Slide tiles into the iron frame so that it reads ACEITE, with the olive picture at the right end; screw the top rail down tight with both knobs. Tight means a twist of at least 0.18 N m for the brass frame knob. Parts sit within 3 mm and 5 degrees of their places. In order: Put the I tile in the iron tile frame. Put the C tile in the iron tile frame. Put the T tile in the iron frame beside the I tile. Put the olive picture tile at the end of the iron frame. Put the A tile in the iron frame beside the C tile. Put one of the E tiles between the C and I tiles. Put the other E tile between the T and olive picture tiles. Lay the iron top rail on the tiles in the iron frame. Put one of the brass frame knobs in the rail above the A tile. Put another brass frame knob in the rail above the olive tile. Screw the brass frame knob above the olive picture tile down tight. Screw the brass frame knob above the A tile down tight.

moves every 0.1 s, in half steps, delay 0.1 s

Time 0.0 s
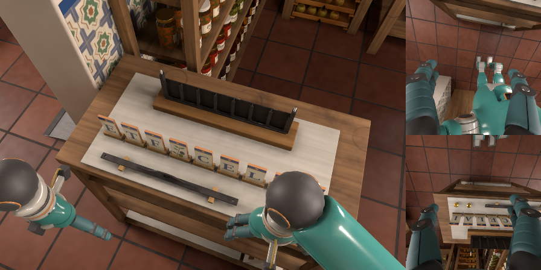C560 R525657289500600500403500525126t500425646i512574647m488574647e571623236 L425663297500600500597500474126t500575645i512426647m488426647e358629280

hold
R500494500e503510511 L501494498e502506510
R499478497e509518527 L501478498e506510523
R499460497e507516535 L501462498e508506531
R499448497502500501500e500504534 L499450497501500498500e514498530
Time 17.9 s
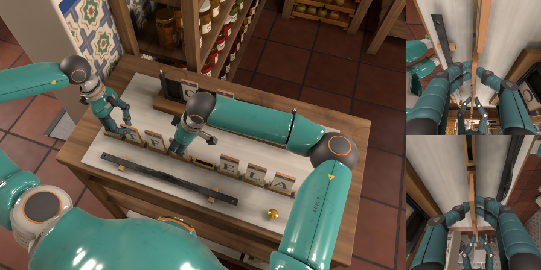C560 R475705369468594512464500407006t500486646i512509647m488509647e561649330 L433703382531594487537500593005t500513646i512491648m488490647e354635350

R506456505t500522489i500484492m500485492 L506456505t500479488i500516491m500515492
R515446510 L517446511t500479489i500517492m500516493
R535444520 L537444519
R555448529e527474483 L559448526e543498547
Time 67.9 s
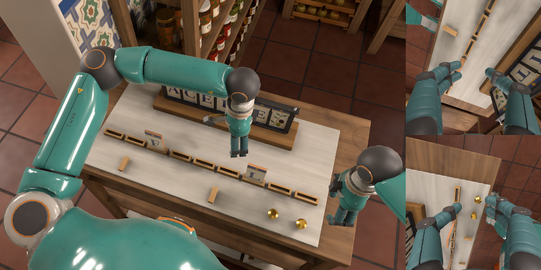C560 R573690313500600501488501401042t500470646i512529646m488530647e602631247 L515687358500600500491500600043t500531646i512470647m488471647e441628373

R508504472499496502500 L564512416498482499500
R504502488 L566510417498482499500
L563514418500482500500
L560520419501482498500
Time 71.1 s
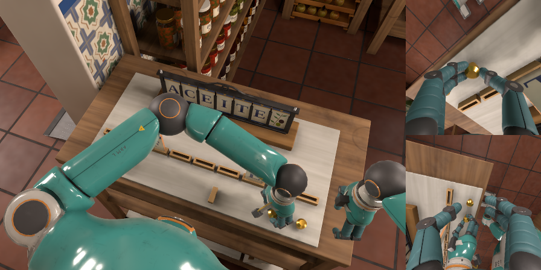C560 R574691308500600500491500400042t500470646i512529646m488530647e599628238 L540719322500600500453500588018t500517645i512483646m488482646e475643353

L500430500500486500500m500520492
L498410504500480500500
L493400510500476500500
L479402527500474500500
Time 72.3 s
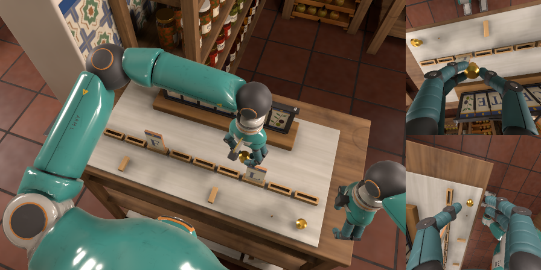C560 R575691308500600500491500400042t500470646i512529646m488530647e599628238 L516684351500600500416500554018t500517645i512483646m488482646e447622368

L431484581500474500500
L433486582499474502500
L433486582501474503500e430492509
L432484584502474501500
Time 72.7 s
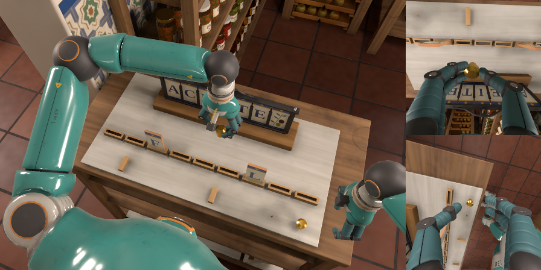C560 R574691308500600500491500400042t500470646i512529646m488530647e599628238 L501681369500600499407500536018t500517645i512483646m488482646e429622374

L433482582500474500500
L430484583500472500500
R497500501 L432484584502472501500
R486500506500494500500 L432486584502474501500
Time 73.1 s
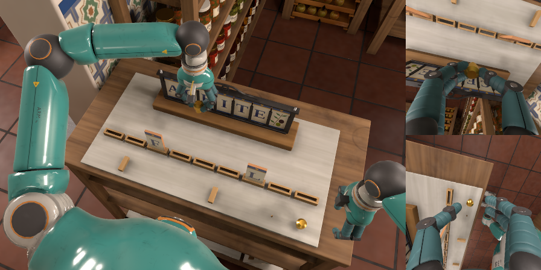C560 R574691308500600500491500400042t500470646i512529646m488530647e599628238 L486678387500600500401500516018t500517645i512483646m488482646e415621375

R469500511500488500500 L431486581500474500500
R450506519500482500500 L430486583500474500500
R435516525500480500500 L430484583502474501500
R443542522500478500500e512520567 L432484584501472503500
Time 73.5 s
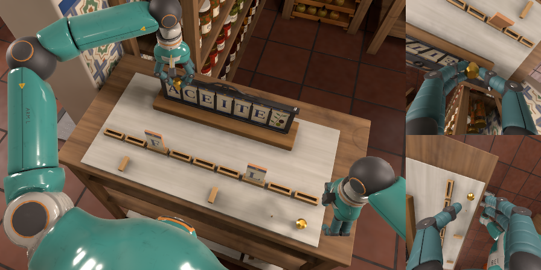C560 R564692312500600500503500400042t500470646i512529646m488530647e602631248 L470674407500600500400500494018t500517645i512483646m488482646e404622374

R460566515500478500500e509520552 L435486581502472501500
R479582510500478500500 L447488576500474500500
R492586503500478500500 L463492571500474500500
R498572499500482500500 L486502549502478501500
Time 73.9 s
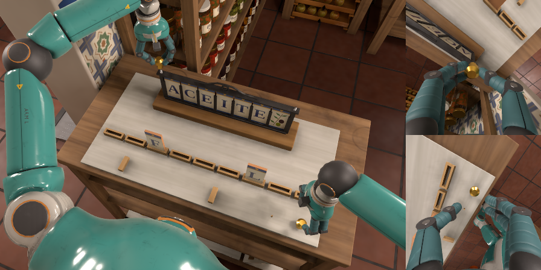C560 R559709314500600499519499402043t500470646i512529646m488530647e604637257 L458672424500600499403500474018t500517645i512483646m488482646e404624375

R501550498502486501500 L500510527502484501500
R500526500 L502508513502490501500
R500510500 L502504505
R500504500500500500500
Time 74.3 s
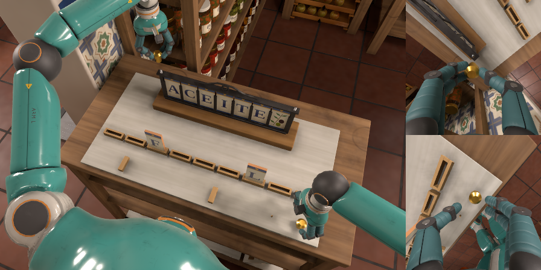C560 R559716314500600500525500403043t500470646i512529646m488530647e605639258 L458673428500600500406500466018t500517645i512483646m488482646e407625376

hold
hold
hold
hold
R506500497t500506500i500496500m500495500
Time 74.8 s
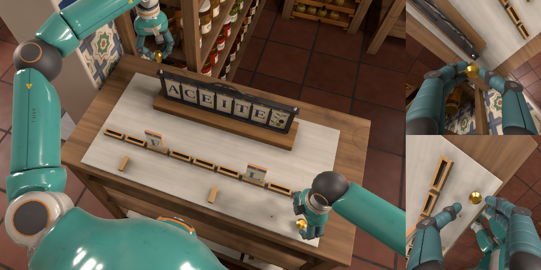C560 R559716314500600500525500403043t500470646i512529646m488530647e605639258 L458673428500600500406500466018t500517645i512483646m488482646e407625376

R513502496
R511510497i500496500m500495500
R503520499t500506500i500496500m500495500
R500526500t500506500i500496500m500495500
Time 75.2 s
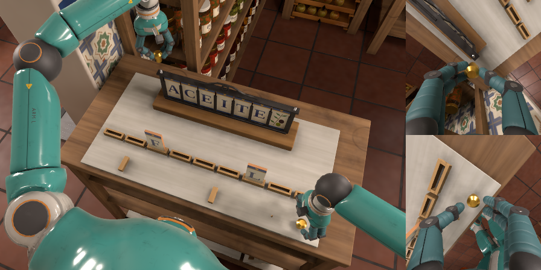C560 R561717313500600500525500403033t500475646i512525646m488525647e605639256 L458673428500600500406500466018t500517645i512483646m488482646e407625376

R500526500t500506500i500496500m500495500
R500520500t500506500i500496500m500495500
R500512500t500501500i500496500m500495500
Ri500496501m500494500
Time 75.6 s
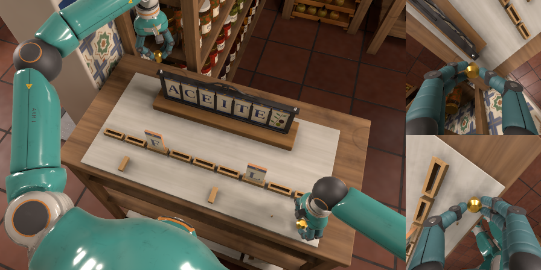C560 R561722314500600500525500403022t500481646i512520646m488520647e605642258 L458673428500600500406500466018t500517645i512483646m488482646e407625376

Ri500496500m500500499
Ri500495500m500500499
Ri500497499
Rt500511496i500493498m500491498
R500498500t500519492i500488495m500484495
R500490500t500520492i500487495m500484495
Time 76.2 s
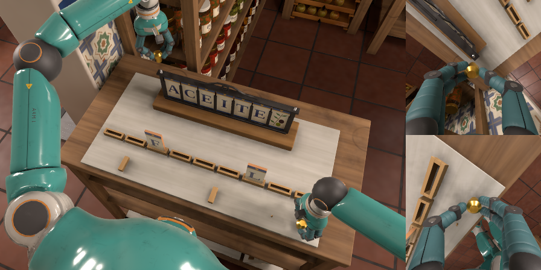C560 R561722313500600500525500403021t500480646i512517647m488519646e605642258 L458673428500600500406500466018t500517645i512483646m488482646e407625376

R500474500i500487495
R500450500501502498500i500487495m500484494
R500428500500504500500t500518492i500486495
R499408502500506500500t500521491i500484494m500481493
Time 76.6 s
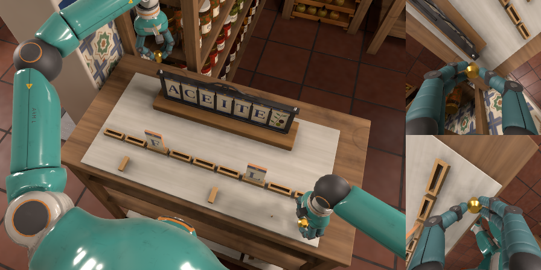C560 R561717313500600500525500403018t500482645i512517646m488518647e605639256 L458673428500600500406500466018t500517645i512483646m488482646e407625376

R499398511500508500500t500523489i500482493m500480492 Lt500478489i500519492m500521491
R499400529498508499500t500524488i500481492m500479491
R497410550498508499500e497486548
R493430573500508500500e495492574
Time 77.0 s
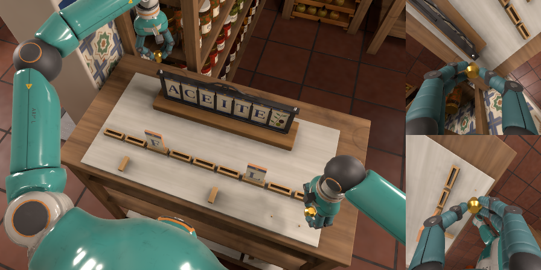C560 R561694318501600500519500402017t500482645i512516646m488518646e603633259 L458673428500600500406500466018t500517645i512483646m488482646e407625376

R492448593500508500500e492502593
R492464602499508502500e486508601
R491472604500510500500e478506599
R491474604501510498500e471502595
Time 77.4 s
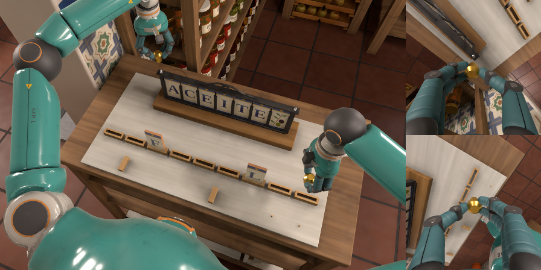C560 R559684335500600500514500401017t500482645i512516646m488518646e602634274 L458673428500600500406500466018t500517645i512483646m488482646e407625376

R491474604501508498500e464498592
R493472605502508501500
R493474605502508501500
R493476605501508498500
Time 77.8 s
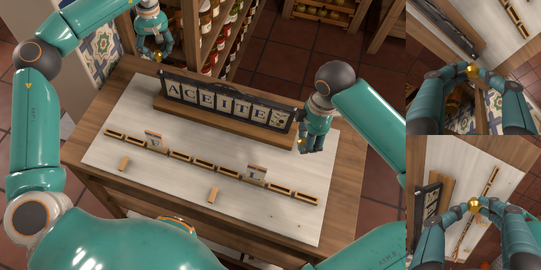C560 R558678360499600499506500400017t500482645i512516646m488518646e591634299 L458673428500600500406500466018t500517645i512483646m488482646e407625375

R494476603501508498500
R499480594501508498500
R503488581503508499500
R505500555503508499500
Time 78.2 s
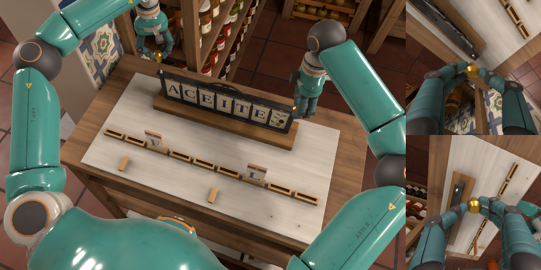C560 R557674379500600499501499400017t500482645i512516646m488518646e581633312 L458673428500600500406500466018t500517645i512483646m488482646e407625375

R508508529503506499500
R507508513
hold
R501502503
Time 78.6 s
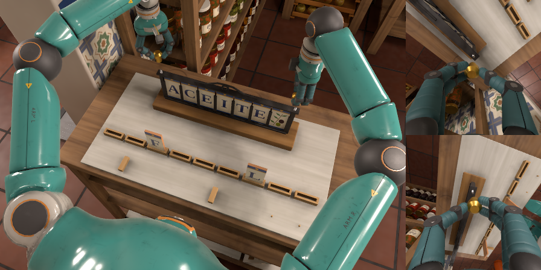C560 R558674387500600500497500400017t500482645i512516646m488518646e575634318 L458673428500600500406500466018t500517645i512483646m488482646e407625375

hold
R500500500
hold
hold
R507506499500492500500 L502508488500492500500
